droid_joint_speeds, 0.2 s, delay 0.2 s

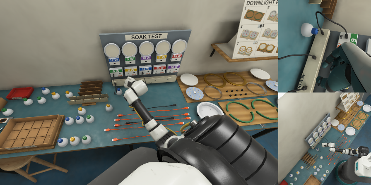R joints 9 9 99 -6 -52 -48, 541 -354 122, 39 -65 -65, 83 56 -6, 13, tips 15 27 125, 15 66 126, 7 44 74, -10 40 66, -22 39 60. Torso joints 438. Base. Head -36 50. Camera 54 -49 717, 52 -38 -77, -59 -81 0

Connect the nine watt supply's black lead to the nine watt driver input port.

[0.13, -0.18, -0.11, -0.69, -0.38, 0.60, 0.87, 0.000, 0.000, 0.000, 0.000, 0.000, 0.000, 0.000, 0.000, 0.000, 0.000, 0.000, 0.000, 0.000, 0.000, 0.000, 0.000, 0.000, 0.000, 0.00, 0.00, 0.00]
